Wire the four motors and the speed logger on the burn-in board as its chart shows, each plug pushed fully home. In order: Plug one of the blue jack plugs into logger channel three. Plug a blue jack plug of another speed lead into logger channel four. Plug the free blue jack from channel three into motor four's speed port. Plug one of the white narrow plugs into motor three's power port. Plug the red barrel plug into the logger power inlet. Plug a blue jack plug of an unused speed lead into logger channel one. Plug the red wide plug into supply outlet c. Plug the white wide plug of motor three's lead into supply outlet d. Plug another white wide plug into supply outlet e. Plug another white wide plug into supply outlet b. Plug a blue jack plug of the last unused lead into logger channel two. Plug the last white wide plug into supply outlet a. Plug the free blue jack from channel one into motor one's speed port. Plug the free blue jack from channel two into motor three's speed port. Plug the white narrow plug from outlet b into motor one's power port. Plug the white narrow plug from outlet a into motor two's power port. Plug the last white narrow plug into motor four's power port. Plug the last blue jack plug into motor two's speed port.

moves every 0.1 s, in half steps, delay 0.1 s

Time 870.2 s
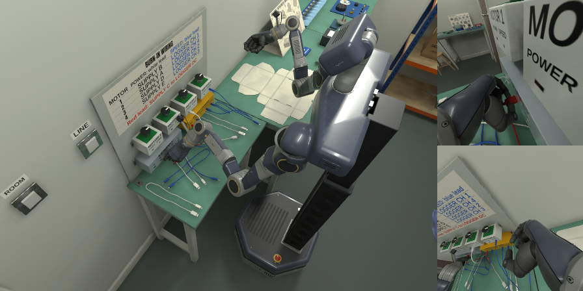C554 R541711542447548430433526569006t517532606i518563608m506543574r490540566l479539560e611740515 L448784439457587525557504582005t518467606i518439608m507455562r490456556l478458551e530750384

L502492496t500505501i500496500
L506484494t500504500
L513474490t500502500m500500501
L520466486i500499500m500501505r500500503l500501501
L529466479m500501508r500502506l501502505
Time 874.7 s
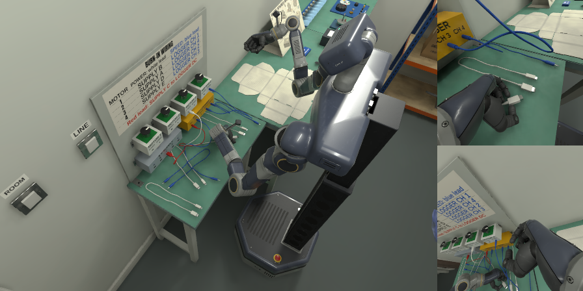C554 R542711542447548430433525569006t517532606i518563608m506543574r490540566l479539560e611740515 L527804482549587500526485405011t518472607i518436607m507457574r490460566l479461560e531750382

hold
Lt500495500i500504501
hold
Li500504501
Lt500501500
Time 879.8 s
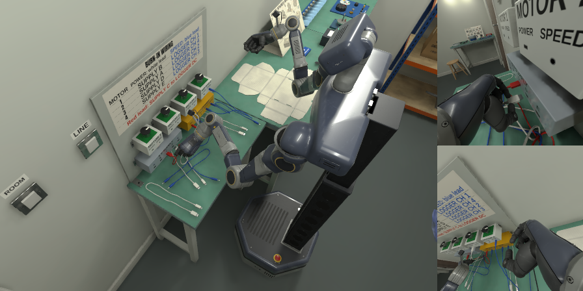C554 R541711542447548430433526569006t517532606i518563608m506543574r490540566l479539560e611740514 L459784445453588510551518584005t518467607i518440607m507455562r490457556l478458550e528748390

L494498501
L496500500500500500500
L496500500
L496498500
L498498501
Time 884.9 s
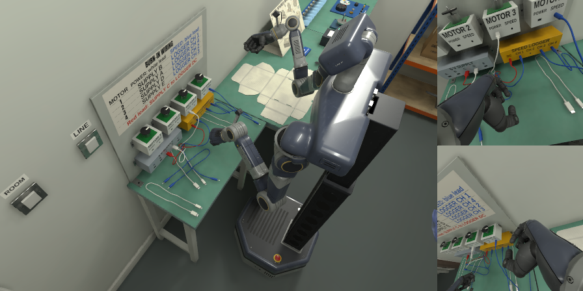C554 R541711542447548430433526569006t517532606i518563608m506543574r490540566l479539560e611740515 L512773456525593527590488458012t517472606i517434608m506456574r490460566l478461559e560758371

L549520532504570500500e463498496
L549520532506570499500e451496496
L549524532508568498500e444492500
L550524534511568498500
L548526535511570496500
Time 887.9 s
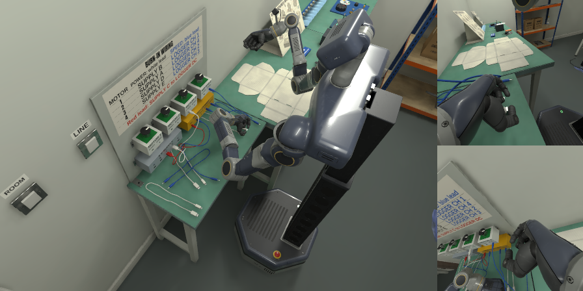C554 R541711547447548430433526569006t517532606i518563608m506543574r490540566l479539560e611739520 L544791484544588482454505411012t517472606i517434608m506456574r490460566l478461559e524745396

L501498495
L499500498
L486506508
L472516516
L463530519
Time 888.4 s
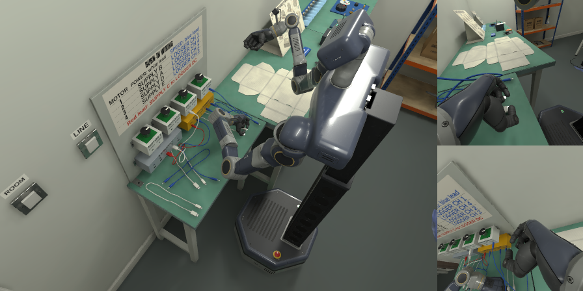C554 R542711547447548430433526569006t517532606i518563608m506543574r490540566l479539560e611740520 L542792485544588482454505411012t517472606i517434608m506456574r490460566l478461559e523744397

L463540519
L473532513
L487520505
L496508500503500501500
hold
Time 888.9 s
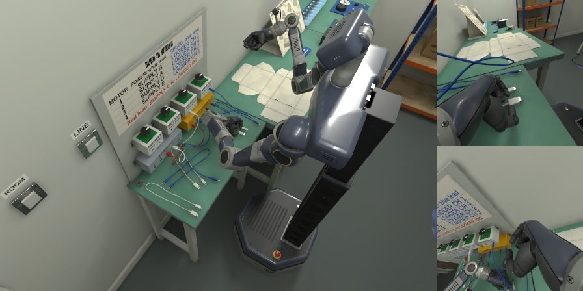C554 R541711547447548430433526569006t517532606i518563608m506543574r490540566l479539560e611740520 L535800490545588482454505411012t517472606i517434608m506456574r490460566l478461559e521740406

hold
hold
L503504501
L505510504498498501500
L507508505
L505506501
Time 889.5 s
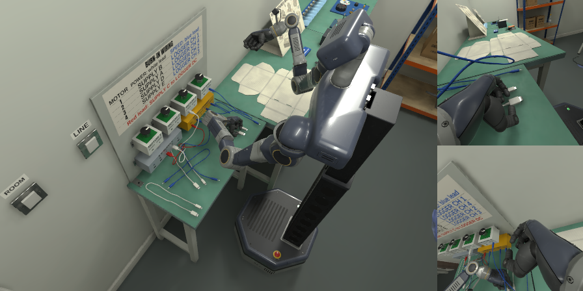C554 R541711547447548430433526569006t517532606i518563608m506543574r490540566l479539560e611740520 L536801490544588482454505411012t517472606i517434608m506456574r490460566l478461559e522740407

L503510501
L502516499
L501516497
L500514496
hold
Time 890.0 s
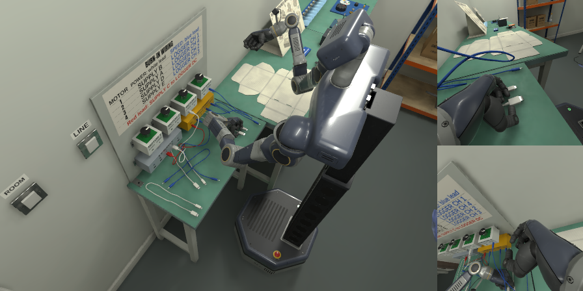C554 R542711547447548430433525569006t517532606i518563608m506543574r490540566l479539560e611739520 L536804491545588483454506411011t517472606i518435607m506456574r490460566l478461559e523739409

Li499499501
hold
Li499498502
hold
Lt500497500i499501502
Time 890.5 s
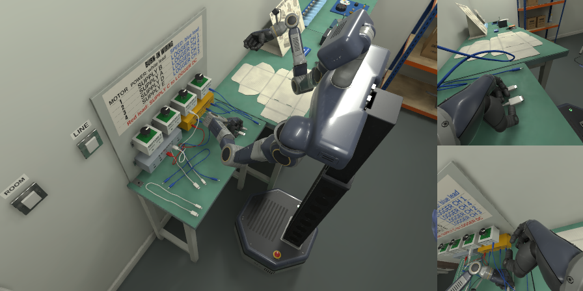C554 R542711547447548430433526569006t517532606i518563608m506543574r490540566l479539560e611740520 L536804492545588484454507411011t517472606i518435607m506456574r490460566l478461559e523740409

L501512495t500495500i500503501
Li500504501
Lt500497500i500504501
Lt500498500i500504501
Lt500503500i499502501
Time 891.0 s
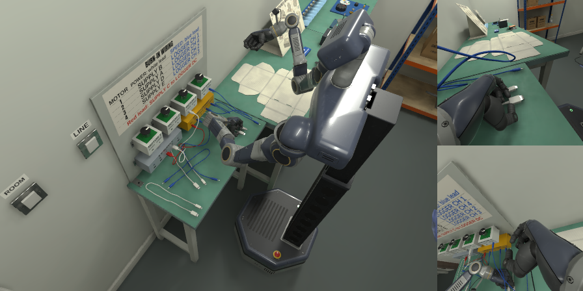C554 R542711547447548430433526569006t517532606i518563608m506543574r490540566l479539560e611740520 L536804492545588484455507411005t517467607i519439607m506456574r490460566l478461559e523739409

Lt501500499i500501499
Lt500498498i500502498m500500498r500499498l501499498
L503512489m500500497r500500497
L502504492498500501500t500497499i500503500m500500497l501500497
L500494493i500504500m500500497r500500497l500500498
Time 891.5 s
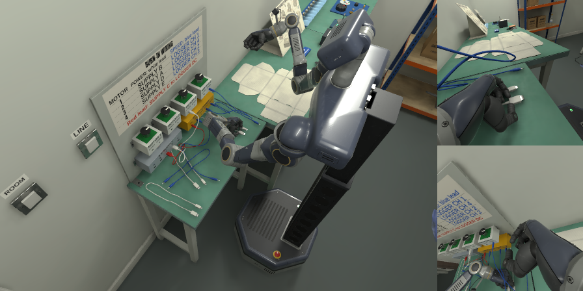C554 R542711547447548430433526569006t517532606i518563608m506543574r490540566l479539560e611740520 L536804492545588484455507411005t518467605i519439606m506456572r490460564l479460557e523740409

L497492490492502502500t500497499i500505499m500500497r500500497l500500498
L492492491487500505500t501495498i501506498m500500497r500500497l500500498
L494500494491500505500t500497499i501504499m500500497r500500497l501499498
L500506496m500500497r500499498
L501506497m500499498l500499499
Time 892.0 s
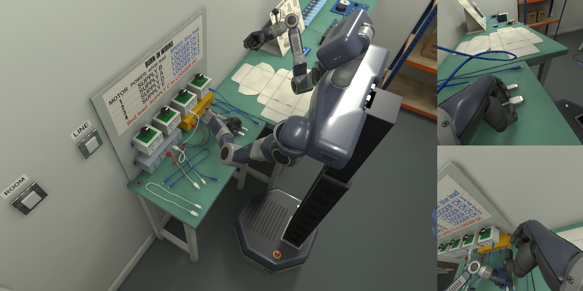C554 R541711547447548430433526569006t517532606i518563608m506543574r490540566l479539560e611739520 L534804490542588478454500411005t518468606i518440608m507456567r490460560l479460554e522739410

Lr500499499
Lt500496498i500504498r500499499
Lt500495498i500505498m500500499r500499498l500499499
Lt500496498i500504498
L501504497t500498499i501502499r500501500l500500499
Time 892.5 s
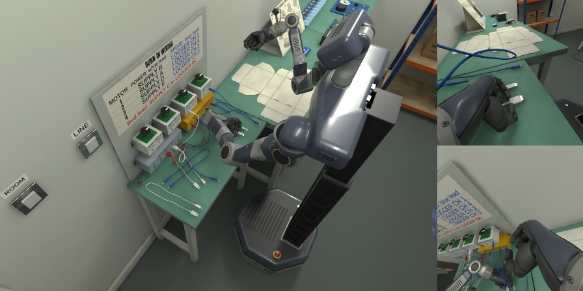C554 R541711547447548430433526569006t517532606i518563608m506543574r490540566l479539560e611740520 L534804491542588478454500411005t518468606i518440608m507455565r490458558l478459553e522738410

L501508497t500501500i500499500m500500501r500501501l500501501
L502510496t500502500i500498500m500500501
L502508496t500504501i500496500
L502506496
Lt499503501
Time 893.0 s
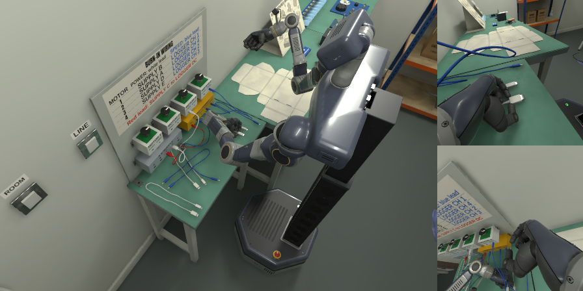C554 R541711547447548430433526569006t517532606i518563608m506543574r490540566l479539560e611740520 L534805491542588478454500411007t519469606i518438607m507456565r490459558l478459553e522738410

hold
Lt498503501i499498501
Lt498503502i499498502
Lt498504502
hold
L500502496i500497502
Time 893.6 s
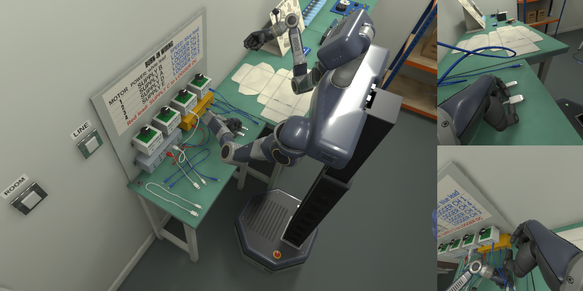C554 R542711547447548430433525569006t517532606i518563608m506543574r490540566l479539560e611740520 L535805491542588478454500411009t518471605i518437607m507456565r490459558l478459553e522738411

L501498497
L504496495500504500500t499504502
R501498497 L509498492500510500500t499503502i499498501
L509502492
L506504494t500501501i500500499
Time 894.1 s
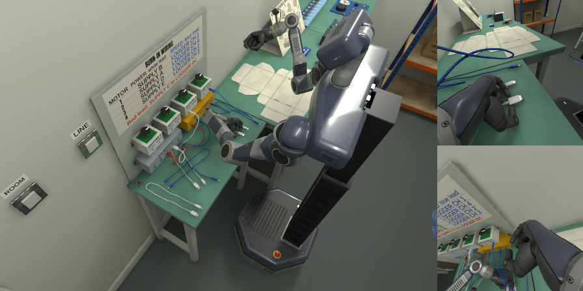C554 R541711547447548430433526569006t517532606i518563608m506543574r490540566l479539560e611739520 L535805490541588476450500413014t517474607i518434609m507456565r490459558l478459553e522738412

L504508495i500501499
Lt501500500
L504508495i500501500
L506508494t500498500m500501509r500501508l501502506
Li500502499m500501508r500501507
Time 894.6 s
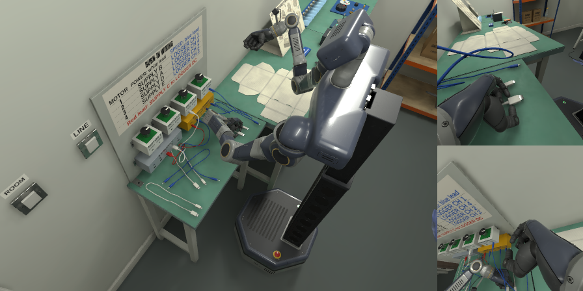C554 R541711547447548430433525569006t517532606i518563608m506543574r490540566l479539560e611739520 L535805490541588476450500413013t518474606i518435608m507456566r490459559l478460554e522737412

Lt500494498i501505498m500500504r500500503l501500503
Lt500491497i501508497m500500497r500500497l501499498
Lt501486495i502512495r500500497
Lt501483493i503514493m500500497r500500497l500500498
L501500497m500500497r500500497l500500498
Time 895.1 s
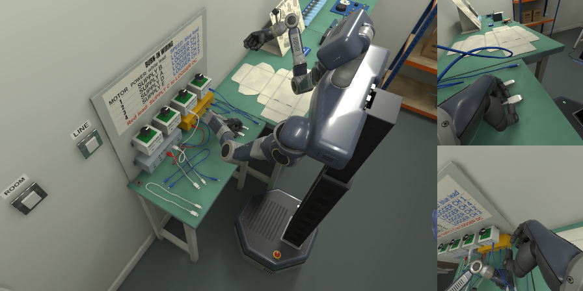C554 R541711547447548430433526569006t517532606i518563608m506543574r490540566l479539560e611740520 L535805490541588476450500413006t518469605i518440606m507457570r490460562l479460556e522738412

L499494498t501483492i503515492m500500497l500500498
L500488500i503516491m500500497r500499497l500499498
L500482500t501485492i503515491m500500497l500499498
L501476497t500490495i501512494m500500497r500499497l500499498
L500472496t499494497i500508496l500499498e489496488
